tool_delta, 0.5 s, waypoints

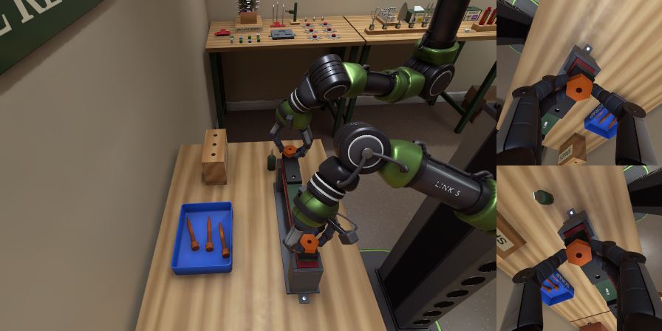R 100 504 581, 0 100 -1, 93 0 -38, 28, tips 0 -23 145, 12 22 146, -12 22 146. L 106 505 294, 1 100 0, -86 1 -50, 27, tips 0 23 144, 12 -22 146, -12 -21 145. Base. Camera 684, -2 69 72, 100 3 0

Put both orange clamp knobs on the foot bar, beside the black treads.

R500500501501500599484t500525489i500479492m500480492 L500500501498500561485t500474489i500523491m500521492 B500500500
